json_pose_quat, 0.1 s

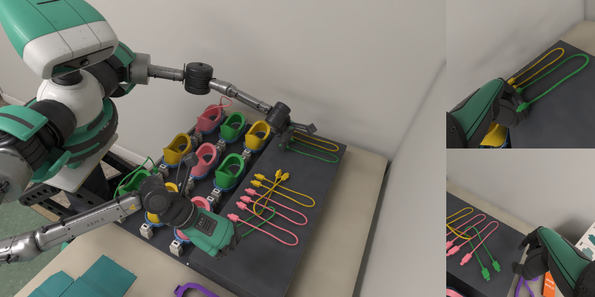R 577 -253 119, 6 28 -96, 98 -19 1, 17, tips 15 24 124, 15 69 125, 7 44 75, -10 41 66, -21 40 59. L 685 225 14, 0 0 -100, -24 -97 0, 3, tips 15 -34 123, 16 -61 124, 6 -44 69, -9 -40 62, -21 -40 56. Base. Camera 669 -616 740, -18 72 -67, 97 25 0
{"right": {"position": [0.577, -0.253, 0.119], "rotation": [0.089, -0.764, -0.628, -0.114], "gripper": 0.017, "thumb": [0.015, 0.024, 0.124], "index": [0.015, 0.069, 0.125], "middle": [0.007, 0.044, 0.075], "ring": [-0.010, 0.041, 0.066], "little": [-0.021, 0.040, 0.059]}, "left": {"position": [0.685, 0.225, 0.014], "rotation": [0.001, -0.993, 0.122, 0.001], "gripper": 0.003, "thumb": [0.015, -0.034, 0.123], "index": [0.016, -0.061, 0.124], "middle": [0.006, -0.044, 0.069], "ring": [-0.009, -0.040, 0.062], "little": [-0.021, -0.040, 0.056]}, "base": [0.000, 0.000, 0.000]}

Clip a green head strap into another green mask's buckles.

{"right": {"ring": [-0.010, 0.040, 0.065]}, "left": {"position": [0.685, 0.226, 0.024], "rotation": [0.001, -0.992, 0.124, 0.001], "gripper": 0.000, "thumb": [0.016, -0.042, 0.121], "index": [0.017, -0.053, 0.122], "middle": [0.006, -0.044, 0.066], "ring": [-0.009, -0.040, 0.059], "little": [-0.020, -0.040, 0.054]}}
